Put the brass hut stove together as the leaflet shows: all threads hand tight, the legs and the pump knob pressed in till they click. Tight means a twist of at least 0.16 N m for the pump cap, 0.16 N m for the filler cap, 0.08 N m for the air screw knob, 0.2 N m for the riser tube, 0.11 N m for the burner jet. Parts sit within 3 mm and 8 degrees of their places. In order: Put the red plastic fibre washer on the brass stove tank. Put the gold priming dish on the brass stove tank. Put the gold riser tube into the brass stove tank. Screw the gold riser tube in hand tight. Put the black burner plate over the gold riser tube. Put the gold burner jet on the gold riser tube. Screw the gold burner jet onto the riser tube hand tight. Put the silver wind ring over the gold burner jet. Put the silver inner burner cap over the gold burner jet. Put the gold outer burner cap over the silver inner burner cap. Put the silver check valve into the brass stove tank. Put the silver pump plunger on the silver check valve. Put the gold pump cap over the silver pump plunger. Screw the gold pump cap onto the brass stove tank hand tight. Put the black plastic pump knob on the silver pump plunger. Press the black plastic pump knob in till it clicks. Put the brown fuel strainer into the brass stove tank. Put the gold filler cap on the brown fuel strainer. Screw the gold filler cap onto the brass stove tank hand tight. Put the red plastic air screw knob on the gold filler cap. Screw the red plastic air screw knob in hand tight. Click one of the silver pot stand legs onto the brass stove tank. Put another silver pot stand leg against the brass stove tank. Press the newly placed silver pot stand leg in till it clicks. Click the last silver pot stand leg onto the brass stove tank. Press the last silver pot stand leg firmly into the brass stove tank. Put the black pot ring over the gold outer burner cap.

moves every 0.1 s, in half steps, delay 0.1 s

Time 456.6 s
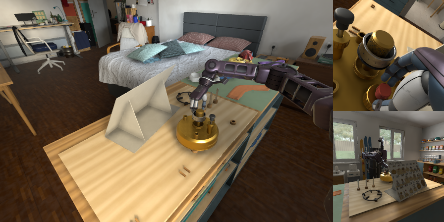C535 R538608405510598486419500442028t512519605i520559605m505560606r492534555l482533550e609564394

R502498498
hold
hold
R502500498500498500500
R502500500
hold
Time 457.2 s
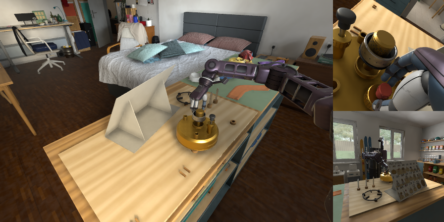C535 R538608405510598486419500441028t512519605i520559605m505560606r492534555l482533550e608564394

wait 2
Rt500506500i500495500m500494500
hold
Rt500506500i500495500m500494500
Rt500505500i500495500m500495500
Rt500503499i500499500m500498499
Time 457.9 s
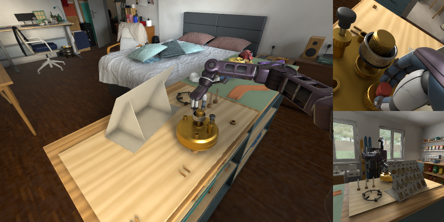C535 R538608405510598486419500441017t513525605i520555605m505554606r492534555l482533550e608564394

Rt501508497i499497498m500496497r500500499l500500498
Rt501514495i499494498m500493496r500500497
hold
R500498498500514500500l501500498
R500498498500536500500i499493498r500500498
R502498498502564500500t501513496i499494498r500500498l501500498
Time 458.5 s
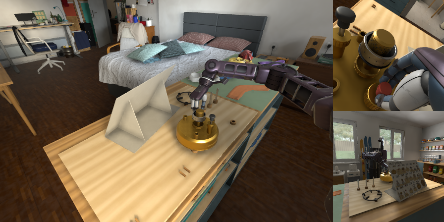C535 R538609405510598485417500444013t513527604i520553605m506553605r492534553l482533548e609564394

R502498500502592498500m499493498r500500498l500500498
R502498498500602500500
R502498498500596502500r500500498l500500498
R502498498500588502500
R502500498500586502500
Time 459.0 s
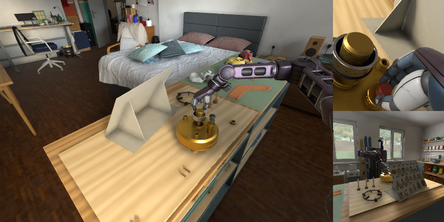C535 R539609405498599484402501517013t512527604i520553605m505552605r492534550l482533545e626557392

R502500496500586502500r499501498l500501499
R500498498500586502500
R500498498500586500500
R500498498500576500500
R498498500500546502500
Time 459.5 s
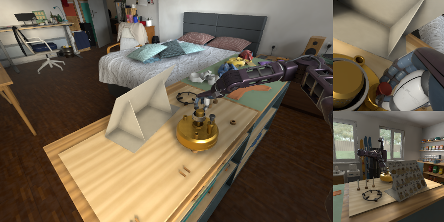C535 R539609405487599490442500581013t512527604i520553605m505552605r491535548l482534544e626556392

Rt502513496r500501499l500501499
R500498500
hold
Rt502510497i499497499m500496498
Rt500503500i500499500m500499500
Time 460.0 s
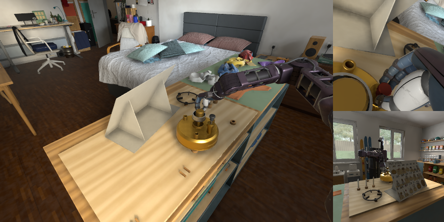C535 R539609405484598493460500591013t512526604i520552605m505552605r491535547l482535543e623558393

Rt500499500i500501500m500501500
Rt500497500i500503500m500503500
Rt500495500i500506500m500507500r500500501l500499501
Rt500495499m500506500r500500503l500499503
Rt500497500r500499503
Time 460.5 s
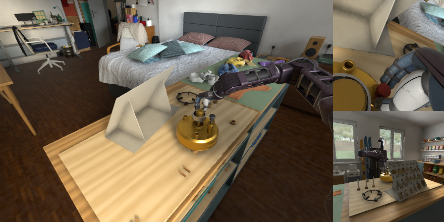C535 R539608405484598493460500591023t512521605i520557605m505557606r491535547l482534543e623558393

Rr500499505l501499505
R500500496500496498500l500500503
R498500498500474498500t501500500r500500503
R498500500500450500500r500500502l500500501
R500500500500430500500e532490494
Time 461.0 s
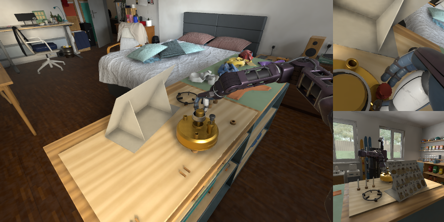C535 R538609405486599491448500585027t512519605i520559605m505559605r492534553l481534548e624557393

R500500498500416500500r500500502
R498496500500410502500l501500501
R498498502500412502500
R496498500500414500500
R494498498500408500500l500499501
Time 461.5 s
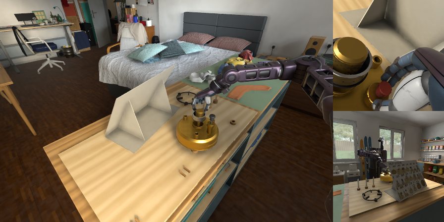C535 R539609405496599484403501526027t513519604i520559605m505559605r492534555l482533549e628556392

R494498498500400500500
R496498496500402502500
R496500494500410500500
R498498494500440500500
R500498496500474500500
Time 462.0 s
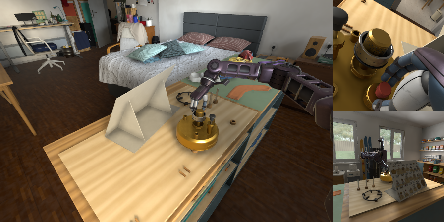C535 R538608405509599485416500446027t513519604i520559605m505559605r492534555l482532550e612563394

hold
hold
Rt500502500i500499500m500497500
Rt500505500i500496500m500495500
Rm500495500
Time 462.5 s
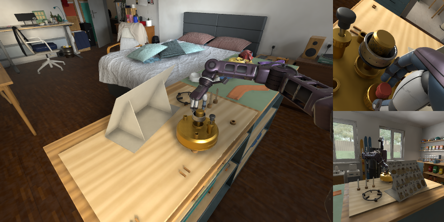C535 R538608405510599486419500442025t513520604i520558605m505558605r492534555l482532550e608564394

R500500498t500505500i500496500m500494500
Rt500504500i500496500
Rt500504500i500496500
Rt500503499i500499500m500498499
Rt500508498i499498499m500496498r500500498l500501498
Rt501510496i499497498m500495497l501500498
R502500498500516500500t501510497r500500498l501500498
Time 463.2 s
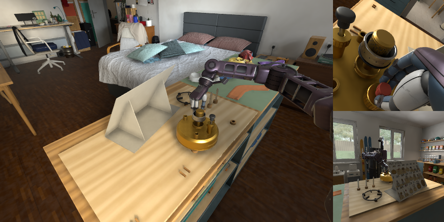C535 R538609405510599486419500442014t513526604i520553605m505552605r492534554l482533549e608564394

R502498498500540500500t501510497i500495499m500493498r500500498l501500498
R504498500500570498500t501511497r500500498
R504498500500596500500i499495499r500500498l500500498
R504498498502604502500t501512497i499494499m499492497r500500498l500500498
R504498498500594502500t501514496i498493498m499492496r500500498
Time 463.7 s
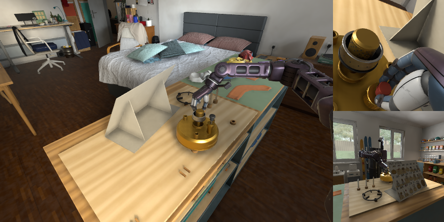C535 R538609405502599483400501495013t513527604i520553605m506552606r492534551l482533546e620560393

R502498496500588502500m499491496r500500498l500501498
R502500496500586500500r500500498
R502500496500586500500r500501498
R502498496500586502500l500501499
R500498498500584502500
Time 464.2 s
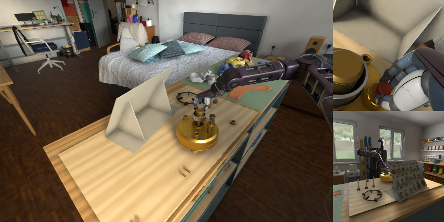C535 R539609405489599487427501568013t513527604i520553605m505551605r492535548l482534544e628554391

R500498498500570502500
R500498498502540500500m500493497r500501499l500501499
hold
R500498500500502500500
hold
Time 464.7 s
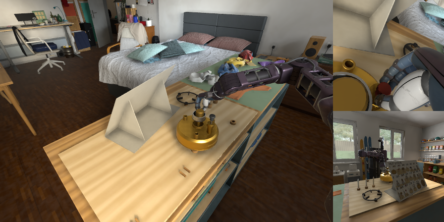C535 R539609405484599493460500592013t513526604i519553605m505551605r492536547l482535543e623558393

Rt500509497i500496499m500496498
Rt500502500i500499500m500499500
Rt500498500i500502500m500502500
R500500498t500497500i499504500m500504500
Rt500495500i500507500m500508500r500499501l500499501
Rt500495500i500505500m500507500r500498503l500498502
Rt500497500r500499505l501498505
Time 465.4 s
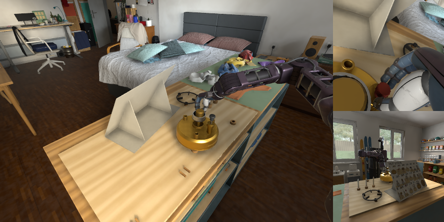C535 R539609405484598493460500592024t513521605i519558605m505557606r492535548l482535543e623558393

Rr500499504
R498498498500490500500l500500502
R498498498500470500500r500500502l500500501
R500500498500446500500l500500501e526488494
R500500500500428498500r500500502
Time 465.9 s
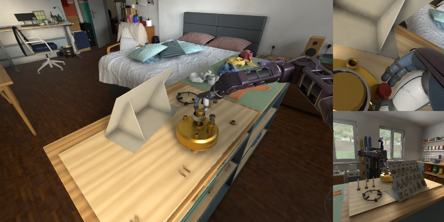C535 R539609405486599491447500585028t513519605i519560605m505560605r492534553l482533547e624557392

R500498500500416500500l500500501
R498498500500412500500r500500502l500500501
R496498502500414502500l500500501
R496498500500414502500l500500501
R496498498500406500500
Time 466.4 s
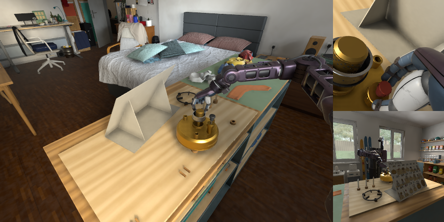C535 R539609406496599483403501524028t513519605i519560605m505560605r492534555l482533549e627555392

R496498496500400500500
R494498496500404500500
R496500496500414500500
R498500494500442500500
R500498496500476500500
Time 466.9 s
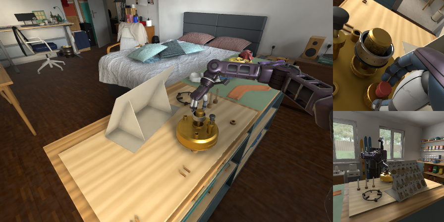C535 R538609405509598485416500446028t513519605i519560605m505560605r492534556l482533550e611564394

R502498498
hold
Rt500505500i500497500m500496500
Rt500506500i500496500m500494500
Rt500506500i500496500
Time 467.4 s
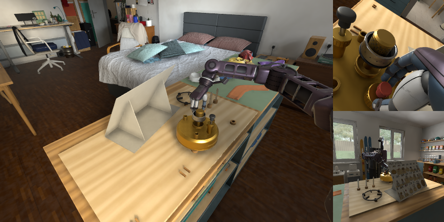C535 R538609405510598486419500442024t513521605i519558605m505558606r492534556l482533550e608565394

Rt500505500i500495500m500494500
Ri500495500
Rt500502499i500499500m500498499
Rt500507498i500498499m500497498r500500499
Rt501513496i499496498m500494497r500500497l500500498
Rt501515495i499494498m499493497l501500498
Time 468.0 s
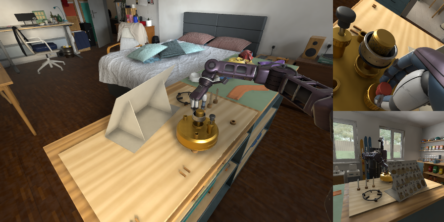C535 R538609405510598486419500442015t513526605i520554605m505553605r492534555l482533550e608565394

R502498498500518500500
R502498498500542500500t501514495i499493498m499492497r500500498l501501498
R502498498502574500500m500492497r500500498l500500498
R502498498502598500500r500500498l500500498
R504498498500602502500m500493497r500500498l500500498
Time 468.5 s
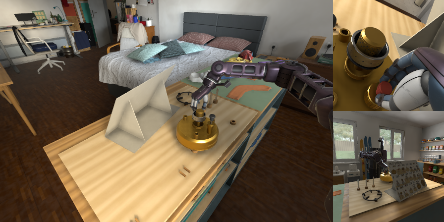C535 R539609405505599484403501478012t513528604i520554605m505552605r492534551l482534546e617562394

R502498498498594502500e549474490
R502498498500588502500r499500498l500500498
R502498498500586500500
R500500496500586500500
R500498498500584502500r500501499l500501499
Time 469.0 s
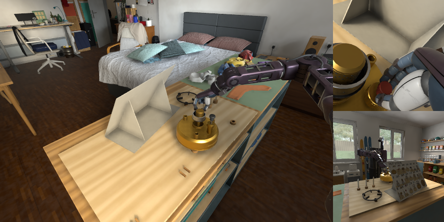C535 R539609405491599486418501557012t513528604i520554605m505552605r491534549l482534544e628555391

R500498498500584502500
R500498500500568500500
R498498500502538500500
Rr500501499
R500498500
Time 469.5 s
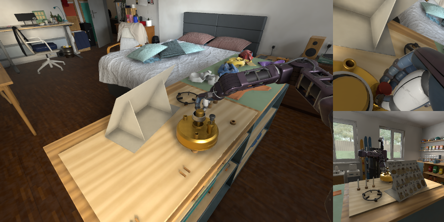C535 R539609405484599493460500592013t513527604i520553605m505551605r492535548l482535543e623558393

hold
Rt501508498i500497499m500497499
Rt500501500i500499500m500499500
Rt500498500i500502500m500502500
Rt500496500i500504500m500504500
Rt500495500i500506500m500507500r500500501l500500501
Rt500495500i500504500r500499503l500499503
Rt500497500
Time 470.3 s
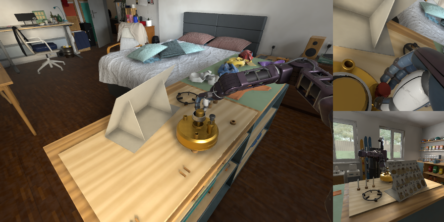C535 R539609405484599494460500592021t513522605i520557605m505556605r492535547l482535543e623558393

Rr500499506l500499504
R500500498500488500500
R498500498500466500500m501500500l500500502
R500500500500444500500r500500502l500500501
R500500500498426500500l500500501
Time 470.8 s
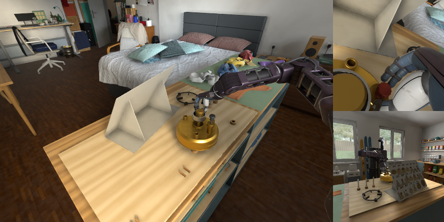C535 R539609405485599492450500587027t512519604i520559605m505559605r492534554l482533548e625557392

R500498500498416500500l501499502
R498496500500414500500
R496496500500416502500
R494498500500412502500
R496500500500406500500
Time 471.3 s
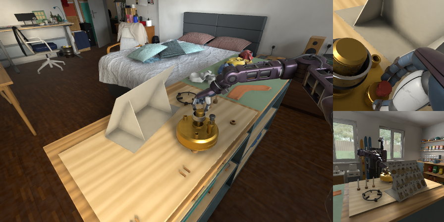C535 R539609405495599484407501538027t512519605i520559605m506559605r492534555l482532550e627555392

R496500496500398500500
R494498494500404502500
R496498494500414502500
R498498496500448500500
R500500496500480498500
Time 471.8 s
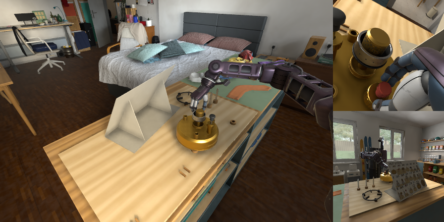C535 R538609405508599485414499449027t512519605i520559605m506559605r492534555l482532550e611564394

hold
hold
Rt500505500i500497500m500495500
R500498498i500496500
Rt500505500m500494500
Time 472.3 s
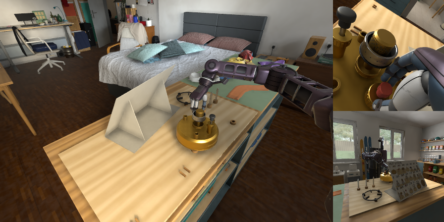C535 R538609405510598485419500442025t513520605i520558605m506558605r492534555l482532550e608565394

Rt500504500i500496500m500495500
Rt500504500i500496501m500498500
Rt500501500i500496500m500500499
Rt500505498i500499499m499496498
Rt501510497i499498498m499493497r500500498l500500498
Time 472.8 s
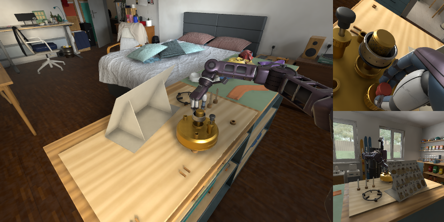C535 R538609405510598486419500442016t513525605i520553606m506554606r492534555l482532550e608565394

R502500498500502500500t501510497i499497499l501500498
R502500498502520500500i499496499r500500497
R502498498502546500500l501500498
R504498500502576500500m500494498r500500498
R504500500500600500500t501510497i499495499r500500498l500500498
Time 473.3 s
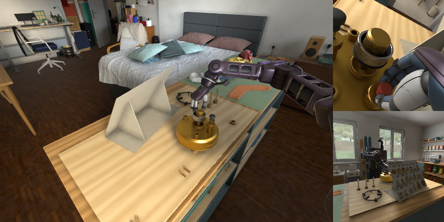C535 R538609405508598484407501462014t513527604i520553605m505553605r492534552l483532547e613563394

R504498498500602502500t501512496i499494498m500493497r500500498l500500498e569462489
R504498498500594502500t501513496m500492497r500500498
R502500498500586502500i499493498r500500498l500501498
R502500498500584500500r500500498
R502498496500584500500t500512496r500501498
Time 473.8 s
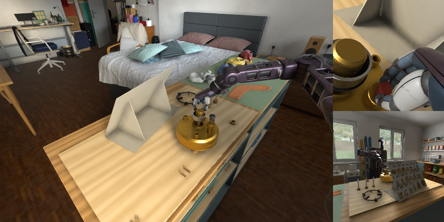C535 R539609405493599485411501545013t513527604i520554605m505552605r492534549l482533544e628555391

R500498498500586502500
R500498498502584502500
R500498498502566502500
R500498500500532502500r499501499l500501499
Rt500511497i499496499m500495498
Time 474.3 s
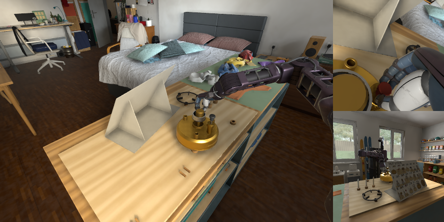C535 R539609405484599493459500591013t512526604i520553605m505552605r492534548l482534544e624557393

Rt501513496i499495498m500494498
Rt501514496r500501499l500501500
Rt500507498i500497499m500497499r500501500
Rt499500500i500500501m499500500r500499500l500499500
Rt500498500i500502500m500502500r500499500l500499500
Rt500496500i500504500m500504500
R500500498t500495500i500506500m500507500r500500501l500500501
Ri500504500r500499503l501499504
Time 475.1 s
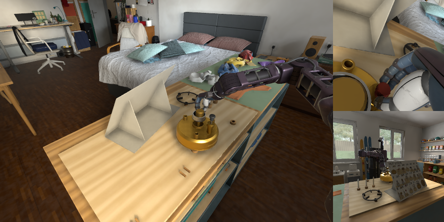C535 R539609405484598493460500592018t513523604i520555605m506553606r492535547l482534543e623558393

Rr500499506l500500504
Rl500499502
R500498496500488500500l500500501
R498500498500466498500r500500502l500500501
R500500500500442498500r500500502l500500502
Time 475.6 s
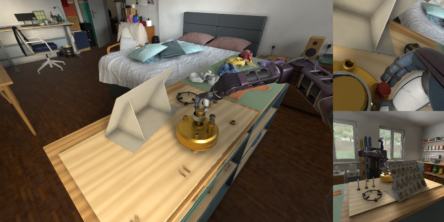C535 R539609405484598492456500590027t512519605i520559605m505559606r492534553l482533547e624557393

R500500500500424500500
R500498500500416500500e522492494
R498496500500414502500r500500501l501500501
R496498500500416502500
R494500500500416500500
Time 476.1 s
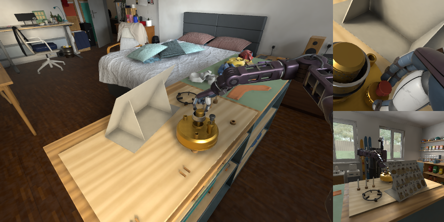C535 R539609405494599484410501543027t512519605i520559605m505559606r492534555l482533549e628555391

R496498498500408500500l500500501
R496498496500400500500
R496498496500404502500
R496500494500416500500
R498500494500446500500
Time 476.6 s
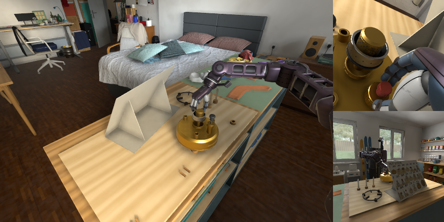C535 R539609406507599484407500462027t512519605i520559605m505559606r492534556l482533550e615562394

R500500496
hold
hold
Rt500505500i500496500m500494499
hold
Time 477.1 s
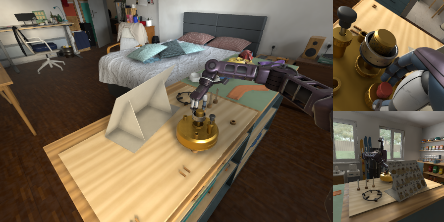C535 R539609405510599486419500442027t512519605i520559605m505559606r492534556l482533550e609565394

Rt500505500i500496500m500494500
Rt500505500i500496500m500496500
Rt500504500i500496500m500501500
Rt500503499i500499500m500498499
Rt501508497i499498499m500496498r500500498l500500498
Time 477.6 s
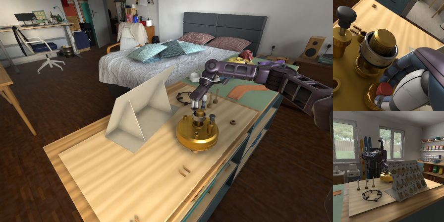C535 R538609405510598486419500442016t512525605i520553605m505554605r492534556l482533550e609565394

Rt501509497i499497499m500494498l501500498
R500498498500502500500t501509498i499495499m500493498r500500497
R500498498500520500500l501500498
R502498498500546500500m499494498r500500498
R504500500502576500500t501510497r500500498l500500498
R504500500502598500500t501511496i499495498r500500498l500500498
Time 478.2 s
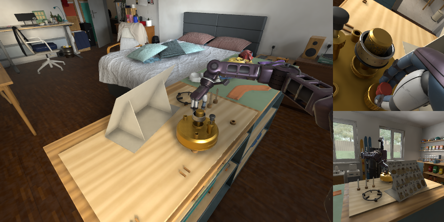C535 R538609405508598484410500456014t513526604i520553605m506553605r492533552l483533547e613563394

R504498500500600500500t501512496i499494498m500493497r500500498
R502498498498590502500t501513496i499492497r500500498l500500498
R502498498500586502500t501512496r500500498e531482492
R502498498500584500500r500501498l500501499
R502498498500584500500l500501499
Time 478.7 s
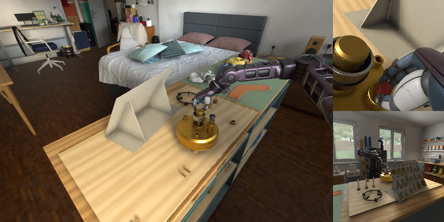C535 R539609405495599484407501537012t513528604i520553605m505552605r492533549l482533544e628555392

R502498498502586502500
R500498498502584502500
R500498498500566502500
R500498500500536502500i498493498r500501499l500501499
hold
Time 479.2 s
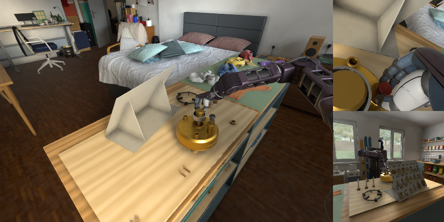C535 R539609405485598492455500589013t513527604i521552605m505552605r492534548l482534543e624557393

hold
Rt501511496i499495498m500495498
Rt500504499i500498499m500498499
Rt500499500i500501500m500501500
Rt500497500i500503500m500503500
Rt500496500i500505500m500505500
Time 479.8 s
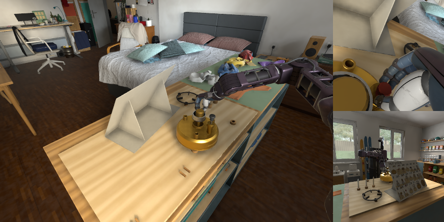C535 R539609405484598493460500592015t513525604i520553605m506552605r492535547l482535542e623558393

Rt499495500i500506500m500506500r500499503l500499503
Ri500504500
Rt500498500r500499506l501498505
R500500496500498500500m500501500l500499502
R500500498500478498500l500500501
